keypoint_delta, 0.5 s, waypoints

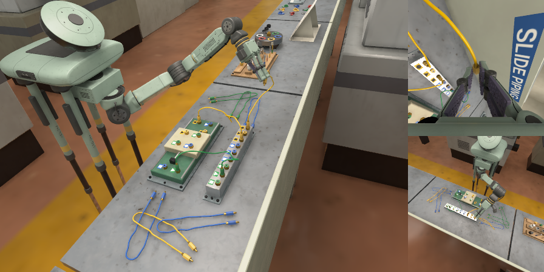R 192 558 1051, 45 71 -55, 47 -71 -53, 13. Base. Camera 893, -6 63 77, 100 9 0

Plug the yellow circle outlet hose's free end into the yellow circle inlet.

R343476519516481488482503492 B500500500
